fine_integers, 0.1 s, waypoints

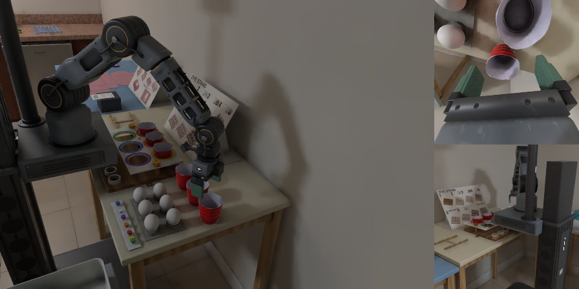R 394 -363 116, 0 0 -100, 86 52 0, 94. Base. Camera 17 -1050 705, 44 75 -49, 88 -48 6
39383,-36321,11579,-15450,-27315,-56,9400,0,0,0

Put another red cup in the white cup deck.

39613,-38936,10854,-15561,-27286,7,9400,-95,2,1
